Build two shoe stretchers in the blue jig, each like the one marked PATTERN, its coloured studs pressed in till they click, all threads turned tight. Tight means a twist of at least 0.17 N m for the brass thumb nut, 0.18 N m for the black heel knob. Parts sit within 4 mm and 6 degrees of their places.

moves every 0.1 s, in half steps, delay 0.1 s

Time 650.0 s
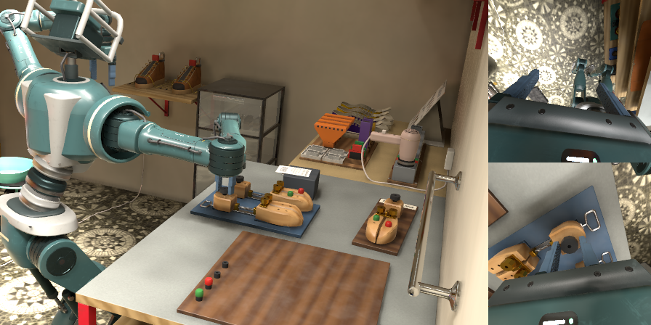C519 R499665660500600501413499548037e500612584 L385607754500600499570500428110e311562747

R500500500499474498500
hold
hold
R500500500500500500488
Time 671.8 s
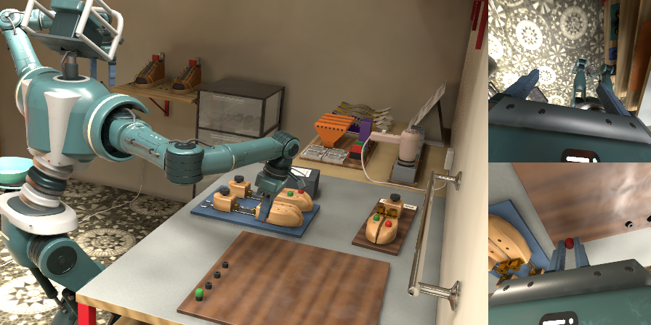C519 R529660609483598507464500407017e480608558 L385607754500600499570500428110e311561747

R560502609499498498500
R560500609
R553500599e556500592
R546500587502498499500e545496585
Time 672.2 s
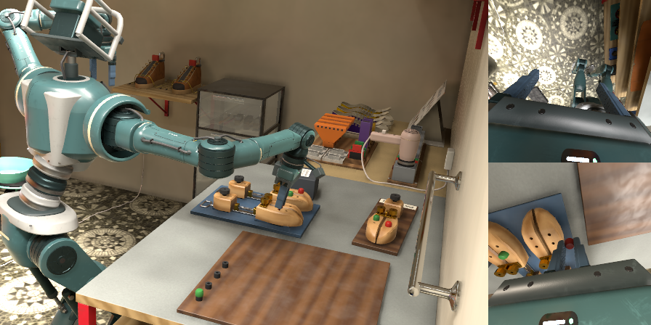C519 R542661633483598506465500406017e496610577 L385607754500600499570500428110e311561747

R536504565
R520516535
R509516514
hold
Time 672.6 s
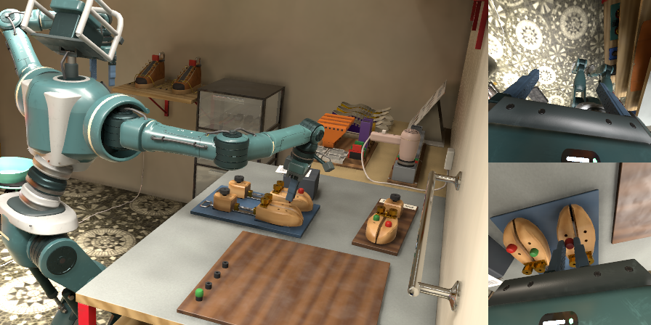C519 R549662647483598507466501406017e503610592 L385607754500600499570500428110e311562747

R500502500
hold
hold
R501504502
R502508503
